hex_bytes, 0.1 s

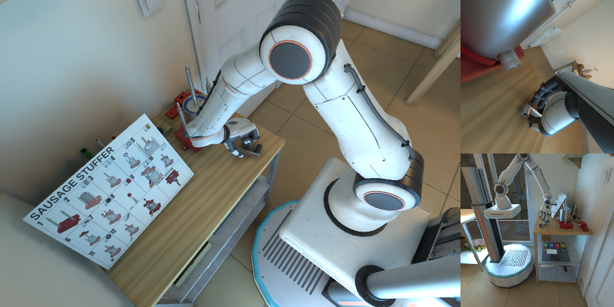R 11 827 518, 30 94 -14, 45 -1 89, 31, tips 21 41 176, 34 93 178, 9 93 178, -14 58 93, -30 56 84. Base. Camera 1614, -4 86 52, 100 5 0

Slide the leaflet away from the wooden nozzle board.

7FE7FF765800800800C5E800800800800800800800800800800800800800800800800800800
